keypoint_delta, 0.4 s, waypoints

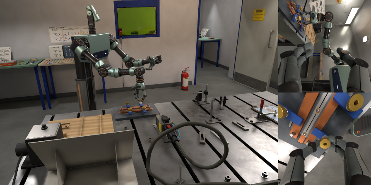R -10 625 1560, 0 100 -1, -75 0 66, 20, tips 0 -19 145, 12 16 146, -12 18 147. L 60 413 1905, -52 4 -86, -8 -100 0, 64, tips 0 41 146, 12 -40 147, -12 -40 147. Base. Camera 707, -1 34 94, 100 4 0

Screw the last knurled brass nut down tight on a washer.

R500507500488499509511499489t500521491i500485494m500482493 L500500500500504500500495500t500499500i500500500m500500500 B500500500
